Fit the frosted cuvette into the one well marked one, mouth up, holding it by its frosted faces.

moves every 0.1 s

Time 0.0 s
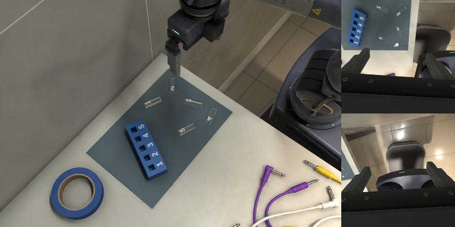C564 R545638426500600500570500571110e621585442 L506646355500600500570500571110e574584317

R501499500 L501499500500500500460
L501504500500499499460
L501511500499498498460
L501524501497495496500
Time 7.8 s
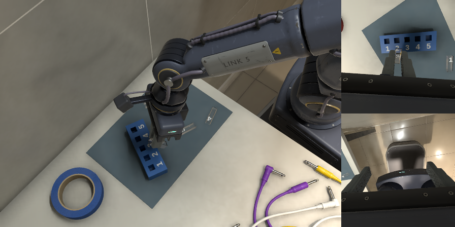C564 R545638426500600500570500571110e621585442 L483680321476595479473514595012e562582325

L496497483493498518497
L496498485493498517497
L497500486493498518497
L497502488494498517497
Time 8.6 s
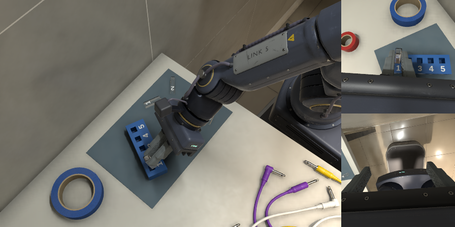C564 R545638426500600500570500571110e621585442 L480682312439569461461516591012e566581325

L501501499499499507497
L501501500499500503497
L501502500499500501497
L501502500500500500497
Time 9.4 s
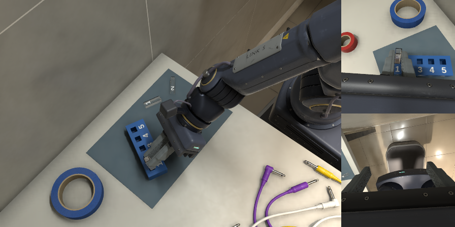C564 R545638426500600500570500571110e621585442 L480683312436566460460515590012e563582326

L502499500500500500497
L502499500500500500497
hold
L501500499500500500497
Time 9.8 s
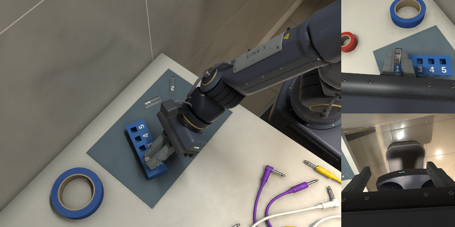C564 R545638426500600500570500571110e621585442 L480684312436566460460515590012e563582326

L501502499500500500497
L501502500500500500497
L501501500500500500497
L499500501
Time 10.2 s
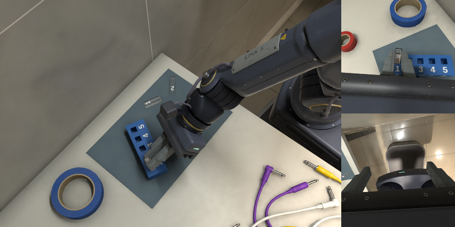C564 R545638426500600500570500571110e621585442 L480685312436566460460515590012e562582326

L499500501500501501497
L499501501
L501502500500500502497
L503502499502499505500
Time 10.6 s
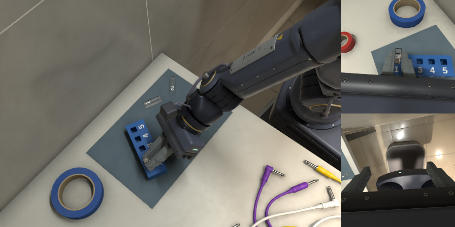C564 R545638426500600500570500571110e621585442 L479686312434564461460514590012e560582326

L504503498503500509500
L505505498504500511500
L505506499504500511500
L504506499504500509500
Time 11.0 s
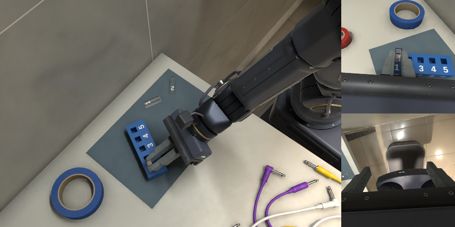C564 R545638426500600500570500571110e621585442 L481688312425556464459503591012e556583327

L503505500502500506500
L502504501501500503497
L502502500501500501497
L501500500500500500497
